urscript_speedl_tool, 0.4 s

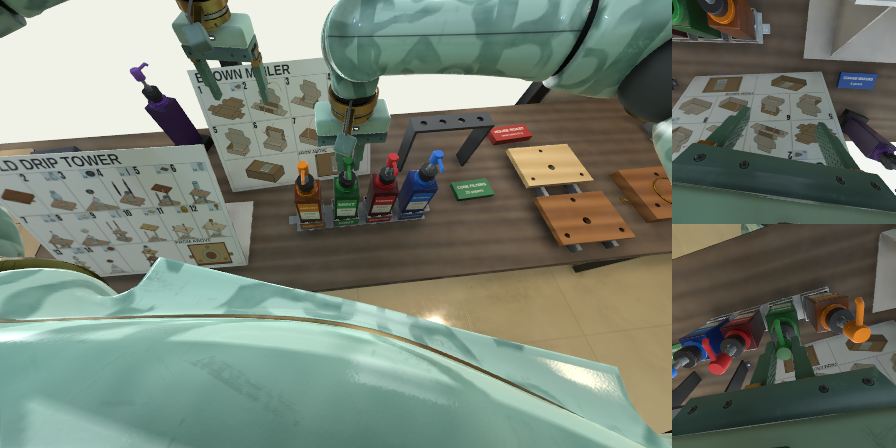R 24 347 299, 0 100 1, -100 0 -8, 21. L -192 293 432, 0 100 0, -99 0 10, 90. Base. Camera 566, 0 90 43, 100 0 0

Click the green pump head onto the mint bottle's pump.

speedl(in_tool([0.001, -0.002, 0.024, 0.00, 0.00, 0.00]), a=5) # right
rq_move(229) # right
speedl(in_tool([0.000, 0.000, 0.000, 0.00, 0.00, 0.00]), a=5) # left
rq_move(46) # left
set_base([0.000, 0.000, 0.000])
